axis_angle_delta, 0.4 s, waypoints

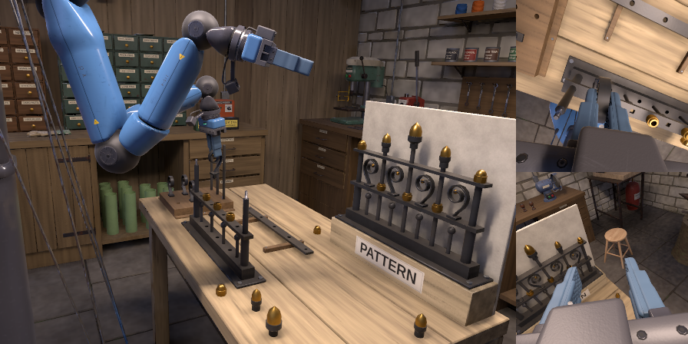R 491 -496 576, 79 -54 -29, -56 -83 0, 54. L 529 81 284, 15 3 -99, 21 -98 0, 14. Base. Camera 28 -1182 573, 45 85 -25, 89 -46 3

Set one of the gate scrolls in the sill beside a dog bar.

right position: 0.0 0.0 0.0
left position: -0.3 -8.5 2.1; rotation: -0.01 0.00 -1.00 30.2; gripper: 0.0
base: 0.0 0.0 0.0
